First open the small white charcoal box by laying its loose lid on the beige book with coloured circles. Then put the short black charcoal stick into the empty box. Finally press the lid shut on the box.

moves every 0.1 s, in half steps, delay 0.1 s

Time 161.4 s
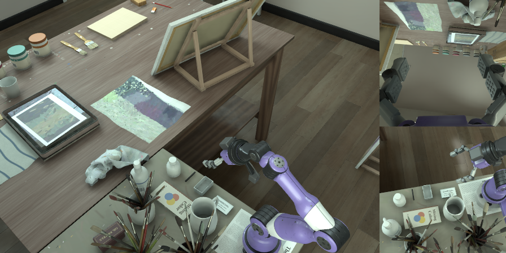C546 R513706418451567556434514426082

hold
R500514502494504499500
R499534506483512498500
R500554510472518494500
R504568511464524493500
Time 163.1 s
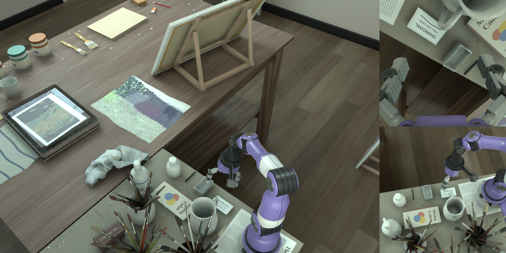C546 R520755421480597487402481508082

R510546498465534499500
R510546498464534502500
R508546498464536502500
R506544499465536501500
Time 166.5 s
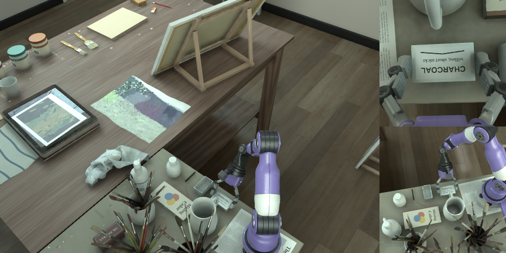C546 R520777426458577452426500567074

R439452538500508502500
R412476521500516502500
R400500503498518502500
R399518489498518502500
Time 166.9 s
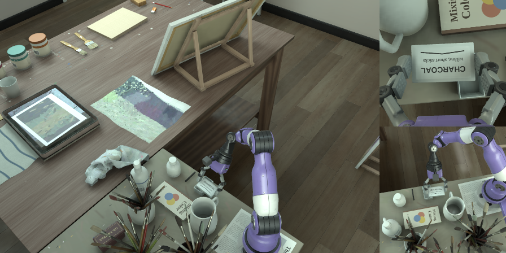C546 R503771431454577456432501573074

R404526484500516502500
R413526486500512502500
R432518490
R456510493
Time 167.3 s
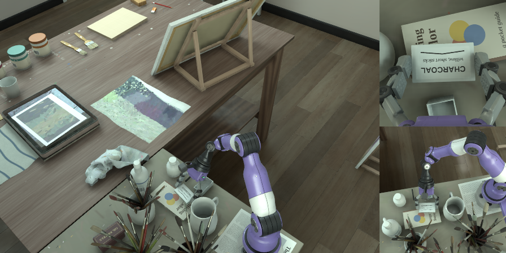C546 R484776428450577460438501578074

R477504497
hold
hold
hold
R500512500
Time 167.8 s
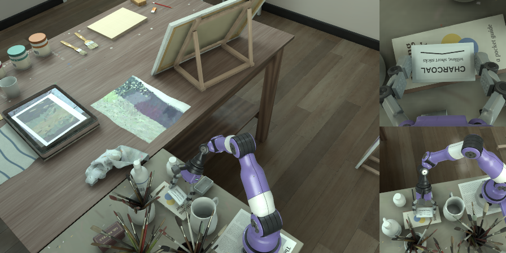C546 R481777427450577460438500578074

R500526500
R500526500
R500520500
R500510500
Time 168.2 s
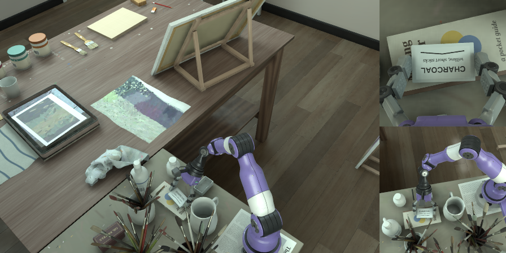C546 R481781427449576460438500578074

hold
hold
R500500500500500500508
hold
hold
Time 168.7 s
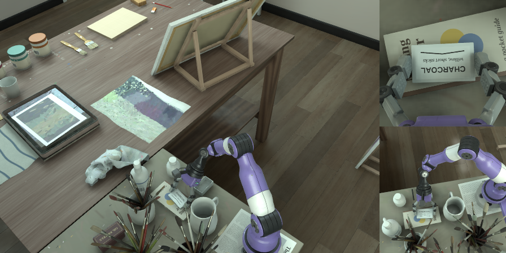C546 R481782427450576460438500578075

hold
hold
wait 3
R500482502
R502464508502498498460
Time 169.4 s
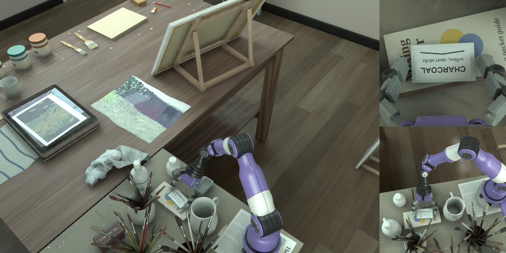C546 R481782427450576460438500578082

R510458528505492495460
R520460553507488492460
R527476570507488492500
R529496580507486492500
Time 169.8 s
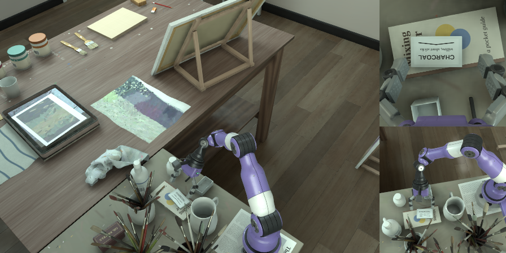C546 R484773436455580460433500574081

R529510578507486492460
R527516568507488492466
R521516549505492495500
R513514532503496497500
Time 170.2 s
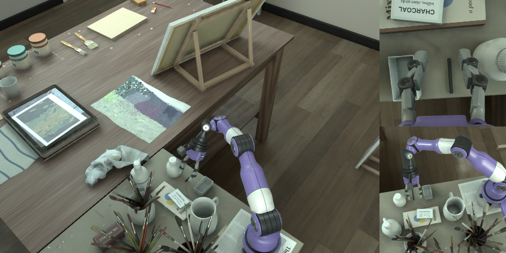C546 R491774451464584460426501567036

R506508517
R503504505502500500500
hold
hold
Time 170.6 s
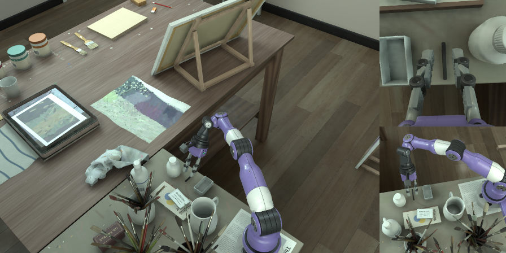C546 R492776454465585460425500567022

hold
hold
R498516498
R498534498
R498534500
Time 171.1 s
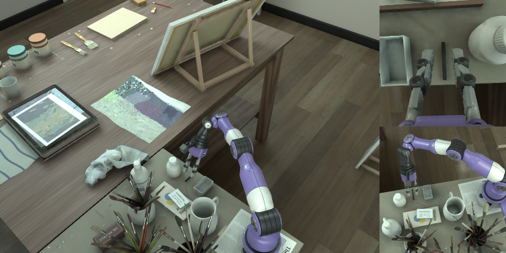C546 R492779454465585460425500567022

R500526500
R500516500
hold
hold
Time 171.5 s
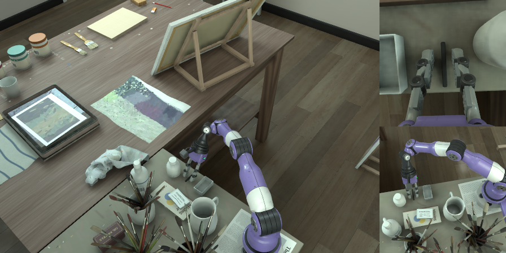C546 R492784454465585460425500567022

R500498500500500500484
hold
hold
hold
hold
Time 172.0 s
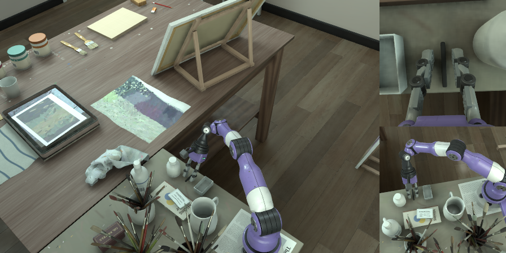C546 R492783454465585461425500567012

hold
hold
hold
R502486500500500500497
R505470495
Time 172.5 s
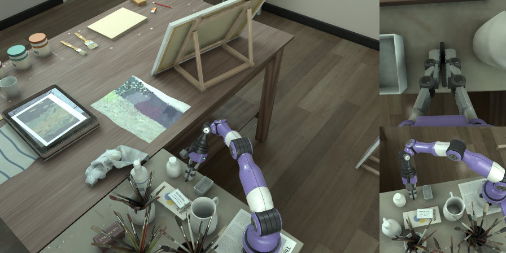C546 R492782454465585460425500567005

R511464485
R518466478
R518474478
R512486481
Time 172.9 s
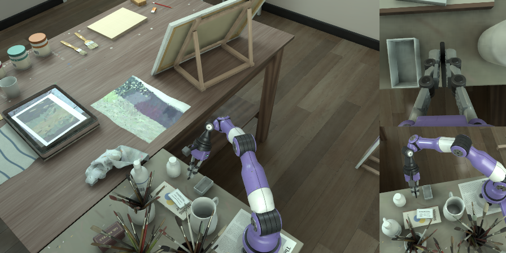C546 R495775450465585461426500567006

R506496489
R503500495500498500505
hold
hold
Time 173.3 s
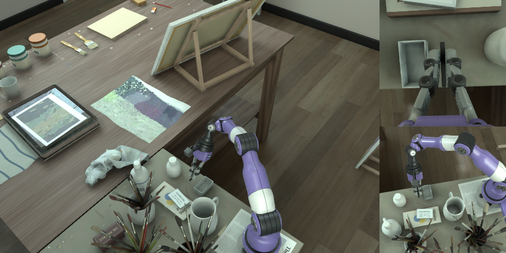C546 R496774448465585461425500566006

hold
hold
R498500500500500500507
R500500500500500500505
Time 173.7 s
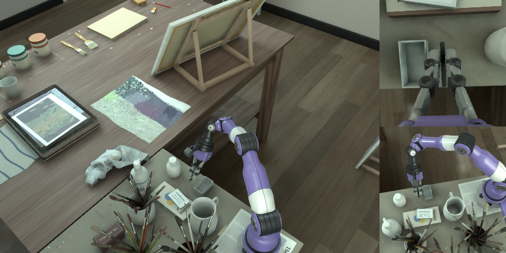C546 R496774448465585461425500566006

R500500500
hold
hold
R514500489
R529500475
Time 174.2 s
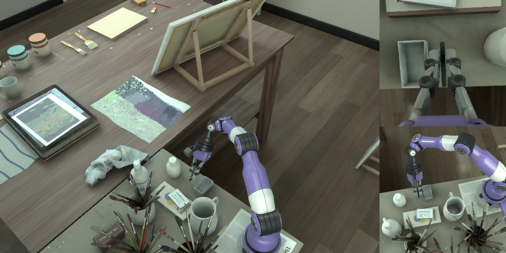C546 R496774448465585460425500566005

R536500468
R536504468
R524516478
R510526492
